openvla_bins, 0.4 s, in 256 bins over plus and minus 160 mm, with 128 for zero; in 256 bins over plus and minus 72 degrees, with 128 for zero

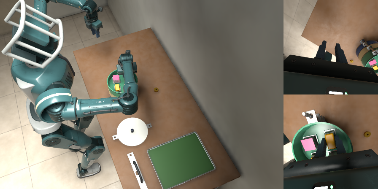R -86 -112 1602, -2 35 94, 99 -14 8, 26. L -285 -376 1670, 1 54 84, 72 58 -38, 28. Base. Camera 1435, -1 -53 -85

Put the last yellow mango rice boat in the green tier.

128 131 134 128 128 128 58 128 128 128 128 128 128 64 128 128 128
